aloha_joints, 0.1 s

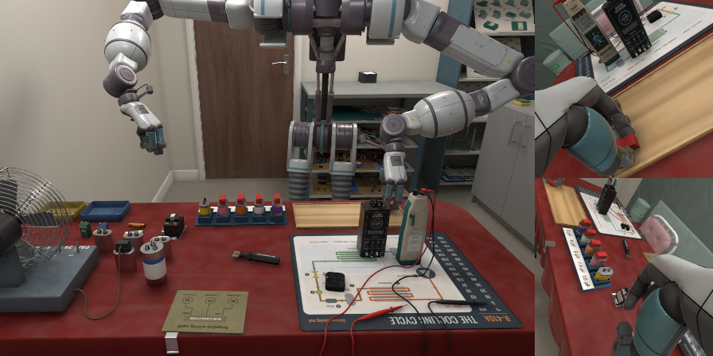R joints 59 103 -84 114 128 -34 -74, 375 -527 195, 1 -1 -100, 57 82 0, 10, tips 24 37 133, 26 80 136, 8 54 93. L joints 22 69 -82 139 -17 -77 102, 262 243 28, -1 -1 -100, -98 -20 1, 13, tips 21 -39 153, 34 -71 155, 9 -73 154. Torso joints 554. Base. Camera 1438 65 600, -90 -18 -39, -19 98 -1
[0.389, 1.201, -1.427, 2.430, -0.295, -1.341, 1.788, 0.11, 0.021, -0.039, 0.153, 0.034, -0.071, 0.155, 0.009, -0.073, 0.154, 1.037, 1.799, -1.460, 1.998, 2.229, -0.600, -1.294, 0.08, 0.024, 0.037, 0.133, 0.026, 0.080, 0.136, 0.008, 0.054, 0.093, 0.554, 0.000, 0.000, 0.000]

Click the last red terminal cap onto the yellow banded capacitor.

[0.389, 1.200, -1.427, 2.429, -0.298, -1.343, 1.788, 0.00, 0.025, -0.074, 0.139, 0.031, -0.055, 0.148, 0.008, -0.058, 0.146, 1.037, 1.799, -1.460, 1.998, 2.228, -0.600, -1.294, 0.08, 0.024, 0.037, 0.133, 0.026, 0.079, 0.136, 0.008, 0.054, 0.092, 0.554, 0.000, 0.000, 0.000]
